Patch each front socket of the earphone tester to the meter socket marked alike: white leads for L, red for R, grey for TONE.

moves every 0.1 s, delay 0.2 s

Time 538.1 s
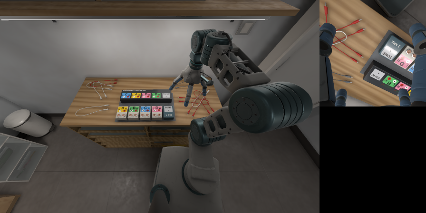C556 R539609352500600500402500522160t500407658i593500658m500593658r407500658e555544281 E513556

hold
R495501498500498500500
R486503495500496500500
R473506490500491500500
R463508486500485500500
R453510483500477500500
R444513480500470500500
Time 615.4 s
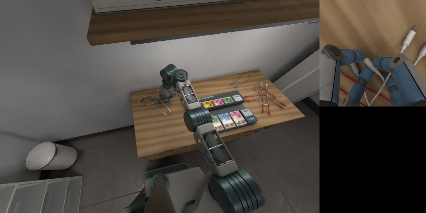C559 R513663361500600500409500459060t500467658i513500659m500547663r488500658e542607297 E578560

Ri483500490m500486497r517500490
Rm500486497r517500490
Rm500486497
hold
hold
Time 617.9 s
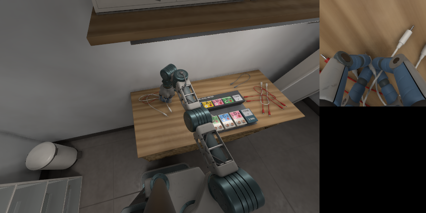C559 R513663361500600500409500459014t500481659i512500658m500514657r487500658e542607297 E578560

Rt500504498i495500498r506500497
R500501500t500505496i492500496r510500495
Rt500507495i488500494r515500493
Rt500511493i484500492r516500492
Rt500513493i484500491r517500490
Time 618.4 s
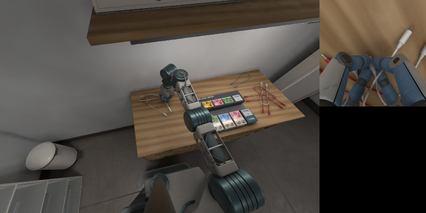C559 R513662361500600500409500459012t500483658i512500658m500514657r487500659e542607298 E578560

Rt500514493i483500490r517500490
Rt500505498i495500497m500496498r506500497
Rt500512493i477500486m500478487r524500485
Rt500523485i462500471m500463473r539500470
Rt500529480i455500461m500456463r546500460
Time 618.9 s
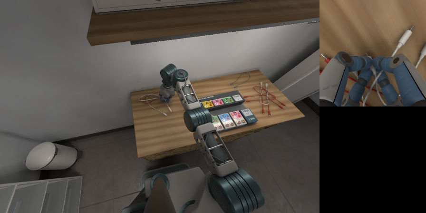C559 R513662361500600500409500459010t500485657i512500658m500515658r487500658e542607298 E578560

Rt500528480i456500461m500458464
Rt500527481
hold
R500499500t500526482
R500497500
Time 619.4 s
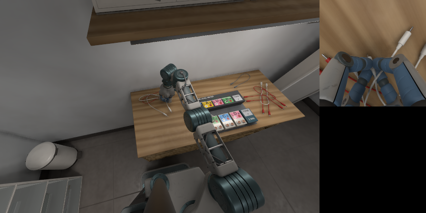C559 R513662361501600500409501459006t500488655i511500657m500512657r488500658e541607298 E578560

R500492500
R500486500
R500483500
R500483500
R500483499
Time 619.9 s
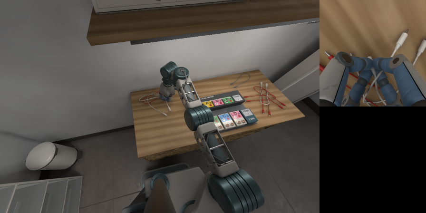C559 R513658361500600500409500459005t500488655i511500657m500512657r488500658e542603297 E578560

R500484499
R500489500
hold
hold
hold
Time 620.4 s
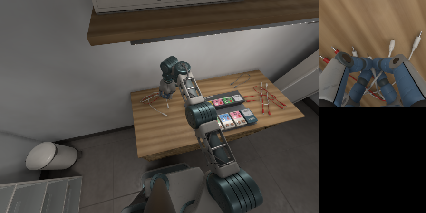C559 R513651361500600500409500459005t500488655i511500657m500512657r488500658e541595297 E578560

hold
hold
hold
R500509499
R500519499
R500522500
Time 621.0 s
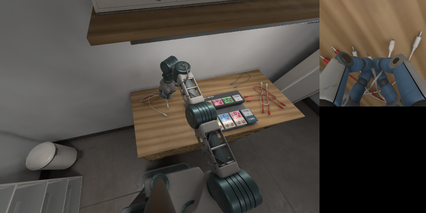C559 R513651361500600500409500459005t500488655i511500657m500512657r488500658e541595297 E578560

R500518500
R500511500
hold
hold
hold
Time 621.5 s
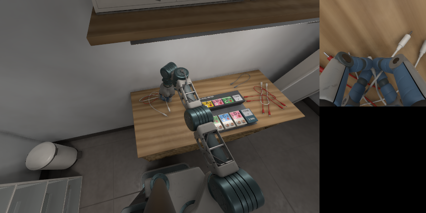C559 R513660361500600500409500459005t500488655i511500657m500512657r488500658e542604297 E578560

Rt500500496i486500490m500489492r515500490
Rt500489497i508500500m500508500r492500500
Rm500517505
Rt500489497i508500500m500519507r492500500
Rt500487502i509500500m500519505r493500500
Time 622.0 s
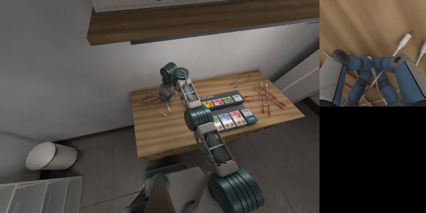C559 R513660361500600500409500459013t500483652i514500657m500515656r485500657e542604298 E578560

Rt500491505i504500500m500520504r498500500
Rt500494506i501500501m500520503
Rm500520502r502500500
Ri498500500m500520501r501500500
Rt500499501m500520500
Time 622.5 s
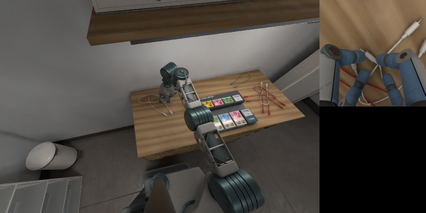C559 R513660361500600500409500459057t500468656i522500658m500545664r479500658e542604298 E578560

Rm500520499
Rm500520497
Rm500520496
R500495499500505500500m500520495
R501485499500515500500m500520494
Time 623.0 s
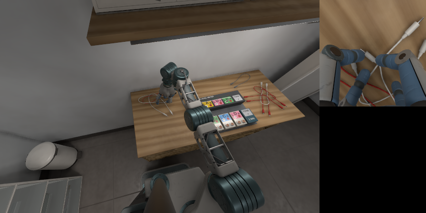C559 R513660361500600500409500459087t500467658i520500657m500573663r480500658e542604298 E578560

R502479495500526500500m500519492
R504480488500534500500m500517492
R506486482500538500500m500513493
R507491479500539500500
R507495478500539500500
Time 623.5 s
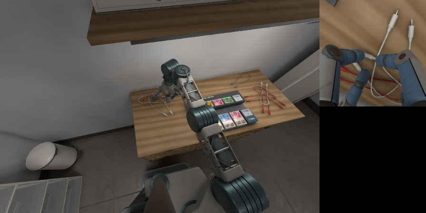C559 R514652358500600500400500499115t500467658i520500657m500601654r480500658e543597294 E578560

R507496479500539500500
R508498478500539500500e510495479
R508500477500539500500e513494480
R508506477499537500500
R506515480499533500500e504497477
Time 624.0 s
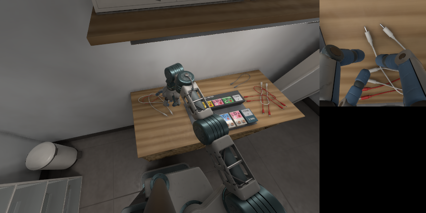C559 R518650346500600501424500565120t500467658i520500657m500606651r480500658e547595283 E578560

R504520486500523500500e501493481
R503520493500511500500
R502515498
hold
hold
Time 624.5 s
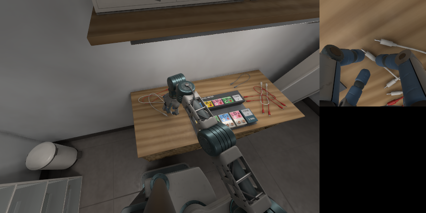C559 R520658339500600500457500590120t500467658i520500657m500606651r480500658e550594273 E578560

hold
hold
Rm500508495
Rm500510493
hold
hold
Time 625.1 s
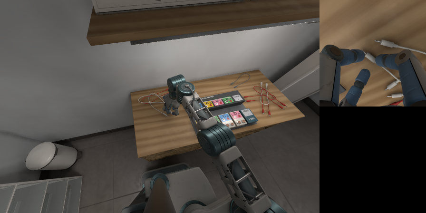C559 R520659339500600500457500590122t500467658i520500657m500608650r480500658e550595273 E578560

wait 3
R500500500
hold
hold
R500505501500496500500
R501510501500493500500
R501512501
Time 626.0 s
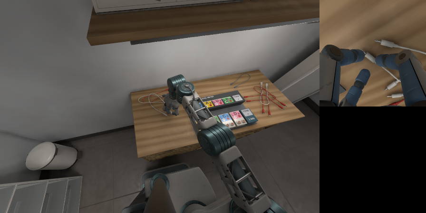C559 R520659339500600500457500590130t500467658i520500657m500616644r480500658e550595273 E578560

R501510500500498500500
R500509500
R500509500
R500507500
R500505500
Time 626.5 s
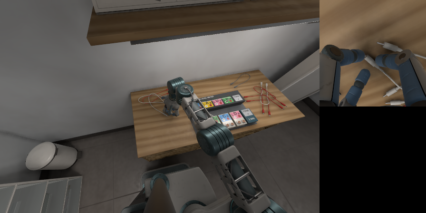C559 R520664339500600500451500587130t500467658i520500657m500616644r480500658e550597274 E578560

R500504500
R500503500t500501500
hold
hold
R500502500i492500500r508500500
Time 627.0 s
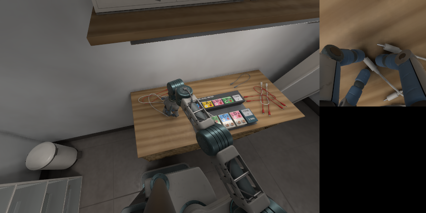C559 R520667340500600500451500587130t500467658i520500657m500616644r480500658e550598274 E578560

hold
Ri492500500r508500500
Rt500499500i492500498r508500499
Ri490500497r508500499
Ri489500497r509500498
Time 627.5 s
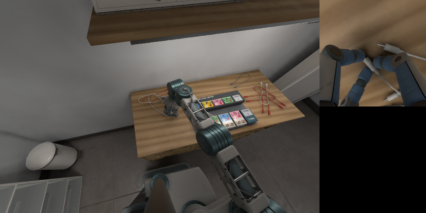C559 R520667340500600500451500587130t500468657i514500658m500616644r486500658e550598274 E578560

Ri488500496r512500496
Ri486500493r516500492
Ri482500490r517500490
Rr517500491
hold
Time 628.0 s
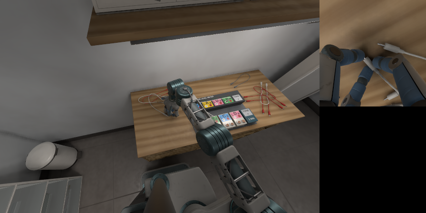C559 R520666340500600500451500587131t500467657i513500660m500616644r488500660e550598274 E578560

hold
R500498499500496500500
R500494499500491500500
R500490500500484500500
R500489500500478500500e500489502
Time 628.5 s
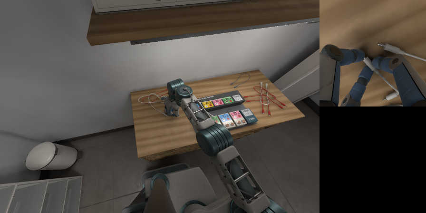C559 R520666339500600500448500585131t500467657i512500659m500616644r488500659e550598273 E578560

R500493500500475500500
R500497500500477500500
R500500500500486500500
hold
hold
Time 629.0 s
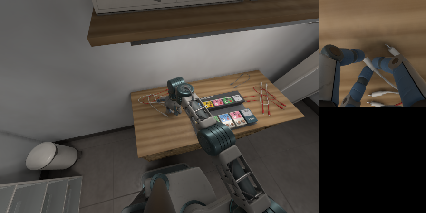C559 R520663339500600500420500560131t500467657i512500659m500616644r488500659e550595274 E578560

hold
Rt500501500i492500495m500486509r506500496
Ri491500494m500483510
Ri489500494m500482510
Ri486500492m500481509r510500494
Ri483500490m500481507r514500492
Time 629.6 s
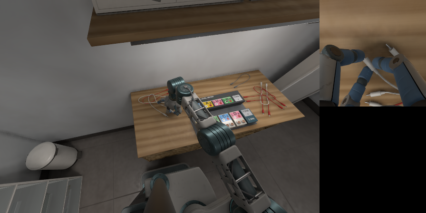C559 R520663339500600500419500558118t500468657i512500658m500604651r487500659e550595274 E578560

Ri483500490m500481507r517500491
Ri483500490m500480505r517500490
Rm500480504
Rm500480503
Rm500480502r517500490
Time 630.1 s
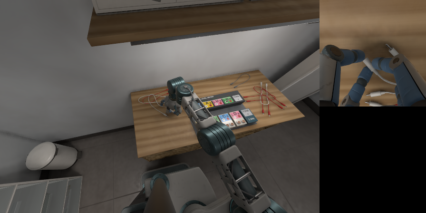C559 R520663339500600500419500559091t500468657i511500658m500578661r487500659e550595274 E578560

hold
hold
Ri494500497m500497498r510500496
Ri490500495m500480498r514500494
Ri487500494
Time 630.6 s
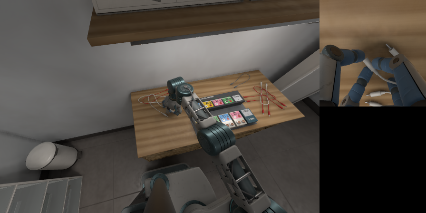C559 R520663339500600500419500559070t500468657i511500658m500556664r487500658e550595274 E578560

Ri485500492r515500492
Ri483500491m500486498r517500490
Ri483500490m500486498
Rm500486498r517500490
Rm500487498r517500490
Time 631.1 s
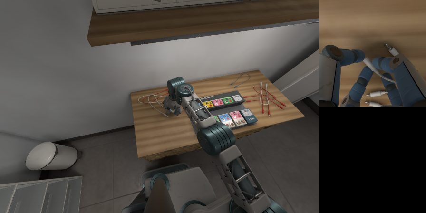C559 R520663339500600500419500559049t500468657i512500658m500536662r488500658e550595274 E578560

hold
hold
Ri491500496m500488497r508500496
Ri487500494r512500494
Ri483500491r516500491
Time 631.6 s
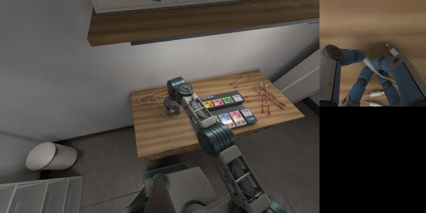C559 R520663339500600500419500559038t500468657i512500658m500525661r488500658e550595274 E578560

Rm500491497r517500490
Rm500485494
Rm500484494
hold
Ri494500497r506500497
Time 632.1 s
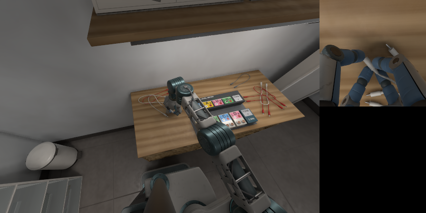C559 R520663339500600500419500559033t500468657i512500659m500520660r488500658e550595274 E578560

Ri490500494r510500495
Ri487500492r514500493
Ri483500491r516500491
Ri483500490r517500490
Rr517500490
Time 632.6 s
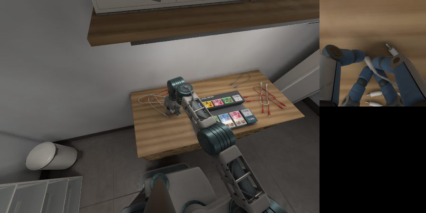C559 R520663339500600500419500559027t500468657i513500658m500514658r488500658e550595274 E578560

Rt500513502
Rr517500490
Rt500515500
Rt500510498
Rt500512496
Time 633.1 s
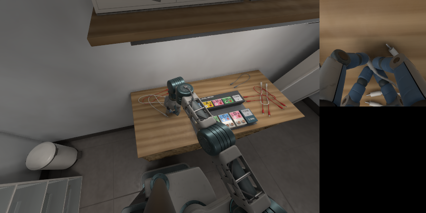C559 R520663339500600500419500559016t500478660i513500658m500514658r488500658e550595274 E578560

Rt500517493
hold
Rt500505498i493500497r505500498
Rt500506496i489500495r509500496
Rt500509495i485500493r513500494
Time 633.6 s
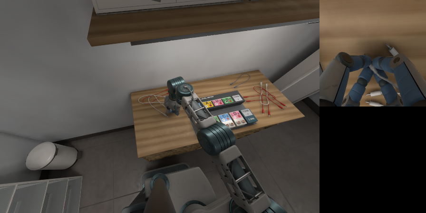C559 R520663339500600500419500559012t500483659i513500658m500514658r488500658e550595274 E578560

Rt500513493i484500492r515500493
Rt500514493i483500491r516500492
Rt500515492r517500490
Rt500503498i491500495m500492496r508500496
Rt500515492i474500484m500474485r525500484
Rt500525483i459500468m500460469r540500468
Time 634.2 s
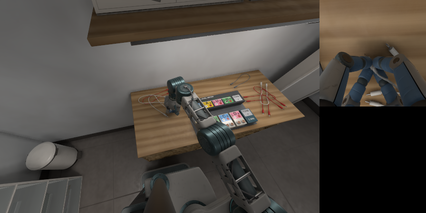C559 R520663340500600500419500559009t500486657i513500659m500514658r488500658e550595274 E578560

Rt500530479i454500460m500455461r545500460
hold
R500499500m500457462
R500496500
R500491500
